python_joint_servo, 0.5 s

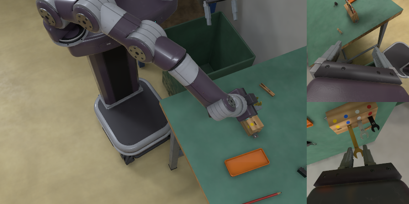R joints -26 71 18 37 65 49 -93, 556 225 155, 1 76 -65, -97 16 18, 31. L joints 94 38 23 129 -108 -47 135, 204 368 168, 72 -28 -63, -62 -66 -41, 94. Torso joints 787. Camera 786 -290 1005, -43 24 -87, 53 85 -3
right.servo_j([-0.455, 1.236, 0.318, 0.643, 1.132, 0.855, -1.617])
right.gripper.move(0.031)
left.servo_j([1.647, 0.662, 0.398, 2.253, -1.879, -0.822, 2.364])
left.gripper.move(0.094)
torso.move(0.787)

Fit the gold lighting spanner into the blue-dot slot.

right.servo_j([-0.458, 1.240, 0.318, 0.642, 1.126, 0.847, -1.616])
right.gripper.move(0.000)
